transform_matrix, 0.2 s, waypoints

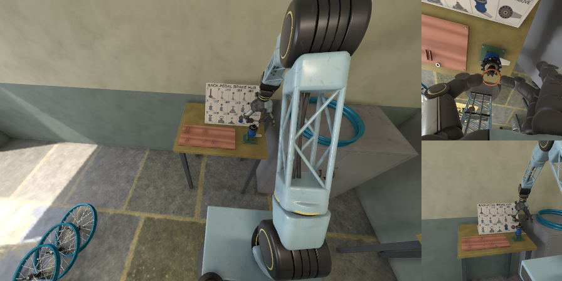R 714 -13 170, 0 1 -100, 15 -99 -1, 33, tips 0 -30 158, 30 100 173, 0 26 160, -30 101 174. Camera 15 209 867, 60 5 -80, 8 -100 0
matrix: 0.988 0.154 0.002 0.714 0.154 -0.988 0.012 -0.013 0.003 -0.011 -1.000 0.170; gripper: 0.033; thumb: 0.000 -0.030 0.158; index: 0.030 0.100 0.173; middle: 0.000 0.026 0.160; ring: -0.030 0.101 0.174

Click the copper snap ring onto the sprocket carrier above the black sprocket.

matrix: 0.988 0.154 0.004 0.713 0.154 -0.988 0.009 -0.013 0.005 -0.008 -1.000 0.162; gripper: 0.018; thumb: 0.000 -0.027 0.156; middle: 0.000 0.021 0.158
